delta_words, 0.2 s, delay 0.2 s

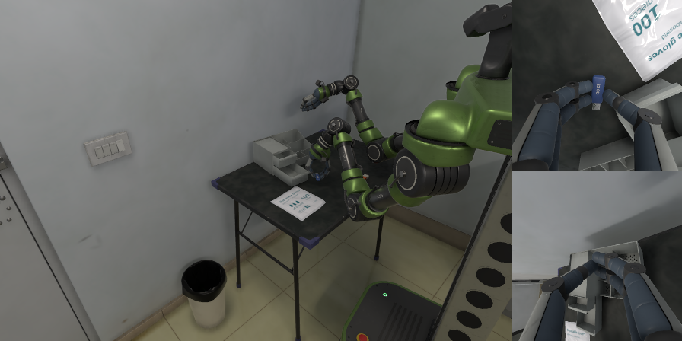R 223 481 1457, -71 64 29, 67 50 54, 0, tips 0 -6 144, 12 2 146, -12 3 146. L 254 694 1150, 0 100 1, -100 0 7, 14, tips 0 17 144, 12 -14 146, -12 -14 146. Camera 1486, -2 50 87, 100 4 0

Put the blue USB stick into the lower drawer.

R right 0t500500500i500499500m500499499 L left 69 up 40 away 30 tipaway 5 ccw 6 tipleft 3 close 14t500495498i500504499m500504499
